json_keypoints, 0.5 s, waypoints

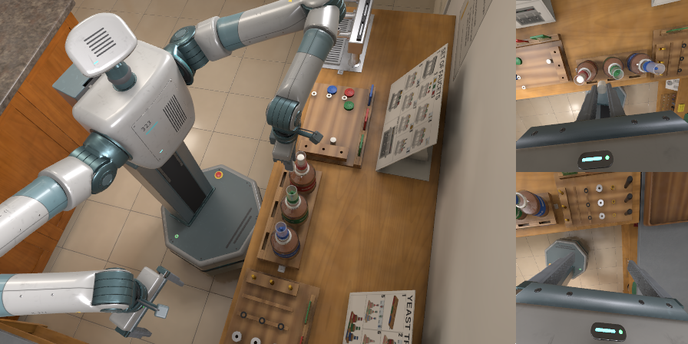R 427 -431 382, 0 0 -100, 0 -100 0, 128. L 499 97 335, -1 1 -100, 26 -97 -1, 22. Base. Camera 819 -334 1345, -34 31 -89, 84 52 -14
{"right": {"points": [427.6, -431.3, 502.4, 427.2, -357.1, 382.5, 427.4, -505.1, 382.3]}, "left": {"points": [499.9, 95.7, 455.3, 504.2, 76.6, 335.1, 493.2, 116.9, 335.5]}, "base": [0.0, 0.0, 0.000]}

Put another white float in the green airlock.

{"right": {"points": [427.4, -431.2, 502.6, 427.2, -357.0, 382.7, 427.3, -505.0, 382.4]}, "left": {"points": [523.3, 47.3, 429.8, 525.6, 37.9, 309.8, 520.3, 57.2, 309.8]}, "base": [0.0, 0.2, 0.000]}
